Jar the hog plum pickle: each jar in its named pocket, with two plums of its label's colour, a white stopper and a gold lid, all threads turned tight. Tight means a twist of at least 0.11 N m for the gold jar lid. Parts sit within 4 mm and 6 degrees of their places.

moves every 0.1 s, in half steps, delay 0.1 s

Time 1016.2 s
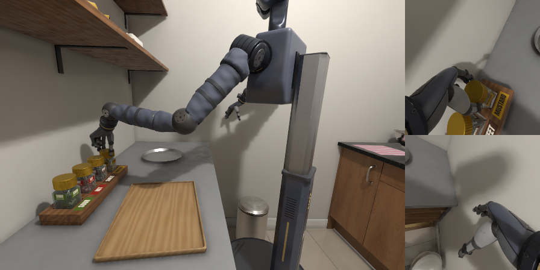C513 R560547595500600500423500564096t515488623i521606624m504606625r487607622l472604602e654467580 L392571448500600499570499429051t515487624i523420625m505422625r490460560l479460554e482524407

L500498500502578500500r500499497l500500498
L502498500502550500500
hold
L502496498500504500500r500499498l500499499
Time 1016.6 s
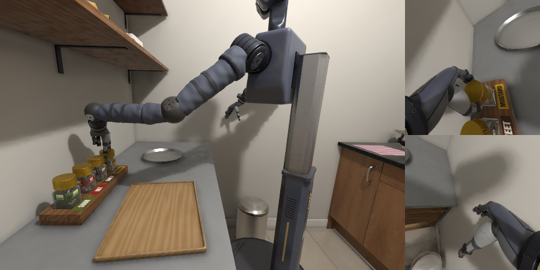C513 R560547595500600500423500564096t515488623i521606624m504606625r487607622l472604602e654467580 L392571448500600500538500408051t515488624i524421625m506422625r490459558l479460552e475517410

L500498498
hold
hold
L500500500500502500500t501478497i499512499m500511498r500499499l500499500
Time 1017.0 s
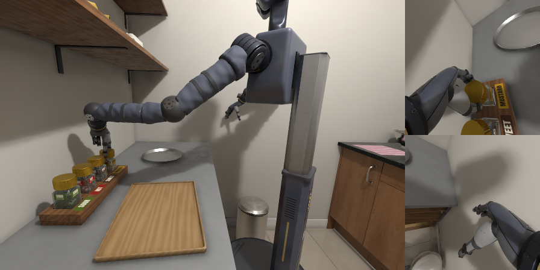C513 R560547595500600500423500564096t515488623i521606624m504606625r487607622l472604602e654467580 L392571448500600500538500407051t515488624i524421625m506422625r490458556l478459551e475517410

L502498500500504500500t500491499i500505499m500505499
L502498500500502500500t500501500i500499500m500499500r500501500l500501500
L500498500500492500500t500502500i500498500m500498500r500501500l500501500
L500498500500466500500t500503500i500497500m500497500
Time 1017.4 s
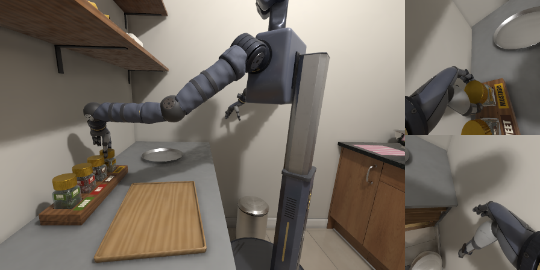C513 R560547595500600500423500564096t515488623i521606624m504606625r487607622l472604602e654467580 L392571448500600500539500408055t515490624i524419625m506420625r490458556l478459551e475517410

L500500498500440500500t500503500i500496500m500496500
L502500498500420500500t500505500i500495500m500494500r500501502l501501502
L502500500500406500500t500503500r500501506l501501505e549548500
L500500502500398500500t500501500r500501505
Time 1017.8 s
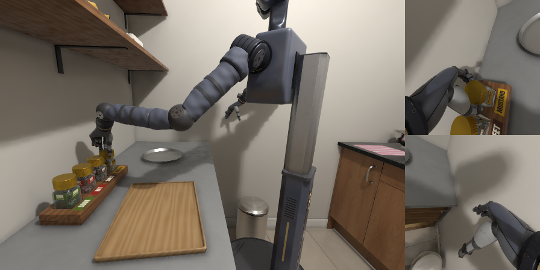C513 R560547595500600500423500564096t515488623i521606624m504606625r487607622l472604602e654467580 L392570448500600500581500442065t515494624i524414625m506415625r490459558l478460553e485526406

L498500502500396500500
L498500500500396500500r500499504l500500502
L500500500500396500500
L500500500498394500500l500500502
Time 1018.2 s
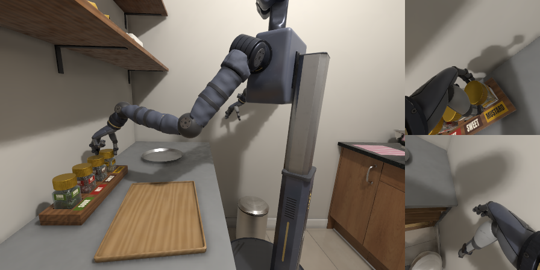C513 R560547595500600500423500564096t515488623i521606624m504606625r487607622l472604602e654467580 L392570448500600501599500515065t515494624i524414625m506414625r490459564l478461557e489532419

L500500500498396500500r500500502
L500500502498406500500l500500502
L502500502498422498500
L502500500498452498500r500501501
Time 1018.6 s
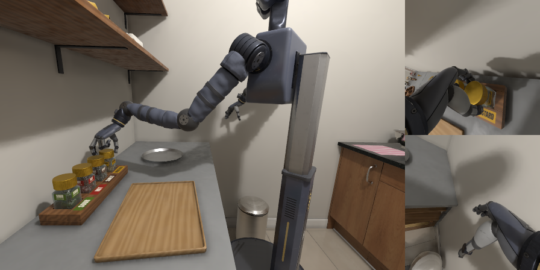C513 R560547595500600500423500564096t515488623i521606624m504606625r487607622l472604602e654467580 L392570448499600501567500574065t515494624i524414625m506414625r490459566l478461559e485527436

Ll501500501
hold
hold
L500500502500502500500t500496500i500504500m501503500
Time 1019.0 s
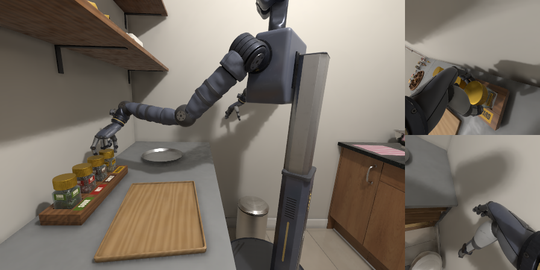C513 R560547595500600500423500564096t515488623i521606624m504606625r487607622l472604602e654467580 L392570448500600500561500579065t515494624i524414625m506414625r490460566l479461560e483526438

L500500502500504500500t500495500i500505500m501505500
L500500500500502500500t500495500i500505500
L500500498500502500500t500495500i500505500m500505500
L500500500500524500500t501500500i500505500m500505500
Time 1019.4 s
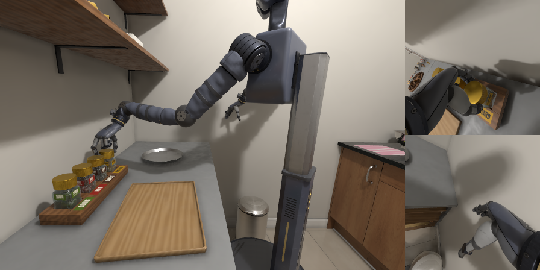C513 R560547595500600500423500564096t515488623i521606624m504606625r487607622l472604602e654467580 L392570448500600500562500578056t515490624i524418625m507418625r490460566l479461560e483526438

L500500500500552500500t500501500i500505500m500505500
L500500498500574500500t500487499i499505500m500505499r500500498l500500499
L500502498500588500500t501472496i499511499m499510497r500500497l500500497
L502502500500594500500t502460491i499516497m499515495
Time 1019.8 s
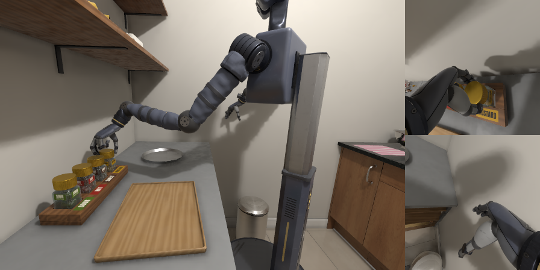C513 R560547595500600500423500564096t515488623i521606624m504606625r487607622l472604602e654467580 L392570448500600500589500546053t516490624i524421625m507421625r491460566l479461559e487531430

L502502500502594500500t502463491m499516495r500500497
L500502500502594498500t501463490i498520496m500519495r500500497l501499498
L500500500500594498500l501499498
L500500500502584500500r500500497l501499498
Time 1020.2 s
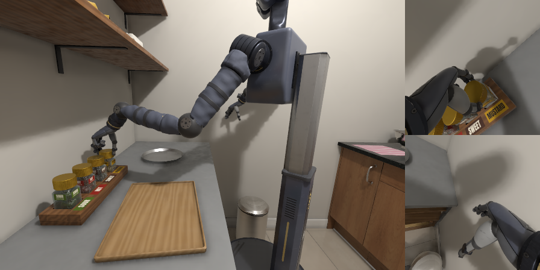C513 R560547595500600500423500564096t515488623i521606624m504606625r487607622l472604602e654467580 L392571448500600499598500478051t515487624i524421625m506420625r491460562l479460556e489532414

L500500498502568500500r499500497l500500498
L500500498502548500500
L500500500502532500500r500499497l500500498
L500500500500522498500
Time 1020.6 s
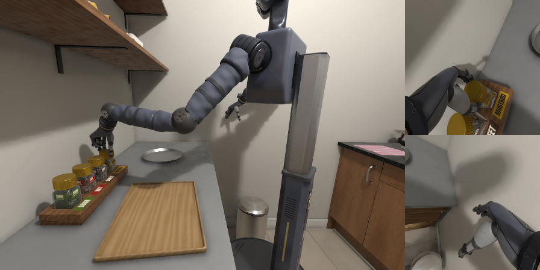C513 R560547595500600500423500564096t515488623i521606624m504606625r487607622l472604602e654467580 L392571448499600500577500436051t515487624i524421625m506420625r490460559l479460553e484526406

L500500498500520498500r500499498l500499498
L500500500500522500500
L500500500500522500500
L502500500500522500500r499498499l500499499
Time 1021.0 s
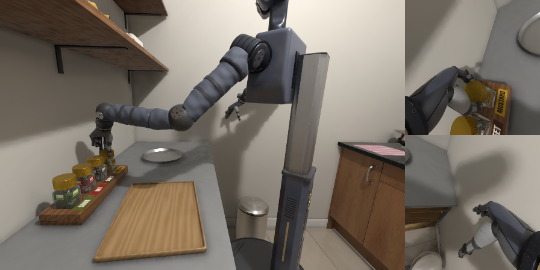C513 R560547595500600500423500564096t515488623i521606624m504606625r487607622l472604602e654467580 L392571448500600500566500425051t516487624i524421625m506421625r490459557l478459552e481523406

L502500500500522500500
L500500500500522500500
L500500500500522500500
L502500500500522500500t499464490
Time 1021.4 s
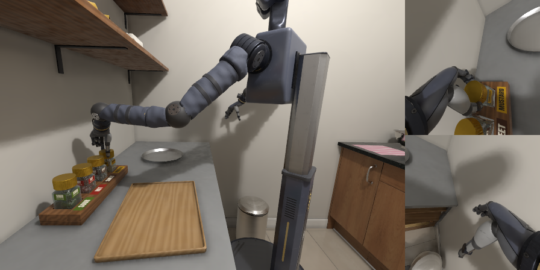C513 R560547595500600500423500564096t515488623i521606624m504606625r487607622l472604602e654467580 L392571448500600500554500416051t517487624i523421625m506421625r490457556l478458551e478520408

L502500500500522498500
L502500500502516498500
L502498500500500500500t494464490
L502498500
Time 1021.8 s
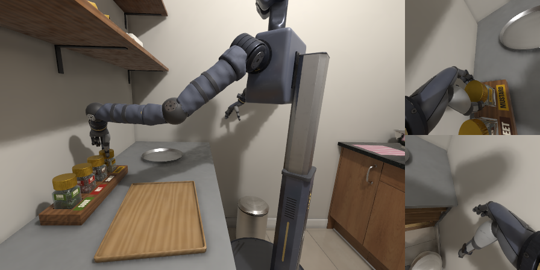C513 R560547595500600500423500564096t515488623i521606624m504606625r487607622l472604602e654467580 L391571448500600500547500412050t520486624i523421625m505422625r490457556l478458551e477519409

Lt492464490i500520496m501517495
hold
Lt491464490
Lt494465491i499519496m501516495
L502500500t495483497i500509499m500508498
Lt501500500i499500500m499500500
Lt500502500i500498500m500499500
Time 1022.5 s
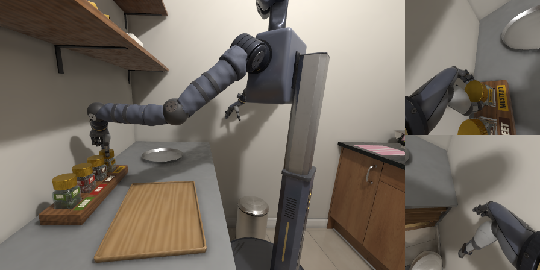C513 R560547595500600500423500564096t515488623i521606624m504606625r487607622l472604602e654467580 L391571448500600500549500413052t520487624i523420625m505421625r490457556l478458551e477519409

Lt500502500i500497500m500497500
Lt499503500i500496500m501496500
L500496500t498508500i500492500m501491500r500501502l500501502
L500478498t497515500i500485500m501484500r500501504l500501503
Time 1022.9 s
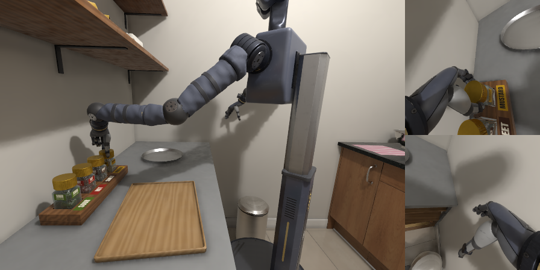C513 R560547595500600500423500564096t515488623i521606624m504606625r487607622l472604602e654467580 L391571448500600500547500412061t520492624i523415625m506416625r490458556l478458551e477519409

L500452498t497518499i500483500m500479500r501503505l501502506
L502434490500486500500t497516498i500487500m500482500r500501506l500501503
L505424477500464500500l501502504
L510426463500446500500i500496498r500499503l501501503
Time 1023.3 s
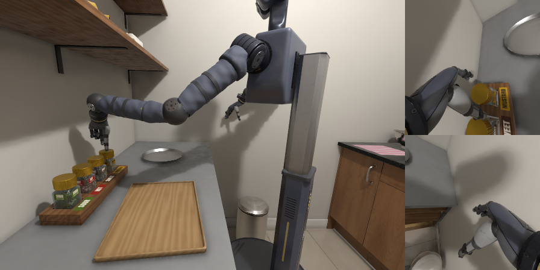C513 R560547595500600500423500564096t515488623i521606624m504606625r487607622l472604602e654467580 L392558446500600500558500418096t516511623i523397625m506394626r490460563l478460556e479519403

L514432454500434500500t499501500r500500502l501501503
L515440448502430498500r500500502
L514448444502430500500l500500501e528514475
L512466445500436500500r500500501e523516487
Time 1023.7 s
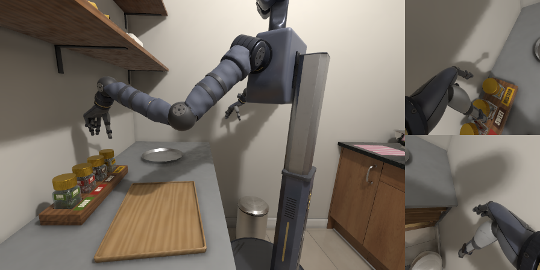C513 R560547595500600500423500564096t515488623i521606624m504606625r487607622l472604602e654467580 L395544435499600500590501456096t515513623i523398626m506393626r490460565l479461559e485522394

L512488455500446498500
L508500471500464498500
L503502486
hold
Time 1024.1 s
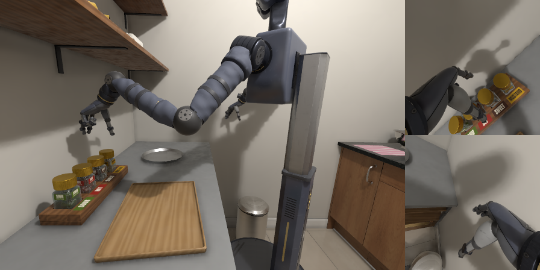C513 R560547595500600500423500564096t515488623i521606624m504606625r487607622l472604602e654467580 L397543428500600501598501483096t515512623i523398626m506393626r490460566l479461559e488524393

L500500500
hold
hold
hold
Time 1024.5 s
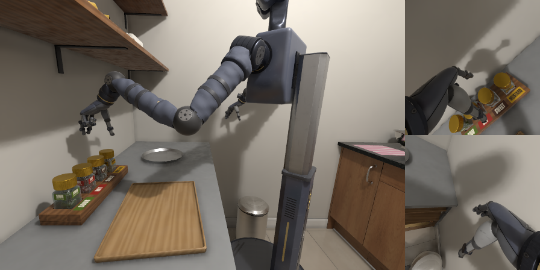C513 R560547595500600500423500564096t515488623i521606624m504606625r487607622l472604602e654467580 L397543428500600500598500482096t515512623i523398626m506393626r490460566l479461559e488524393

hold
hold
hold
hold
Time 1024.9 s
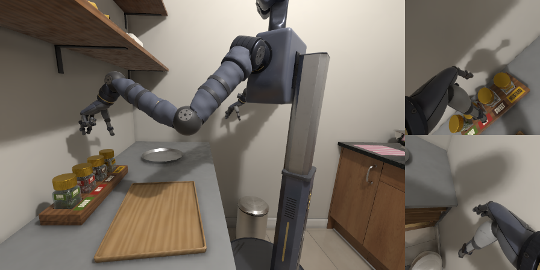C513 R560547595500600500423500564096t515488623i521606624m504606625r487607622l472604602e654467580 L397543428500600500598500482096t515512623i523398626m506393626r490460566l479461559e488524393

done
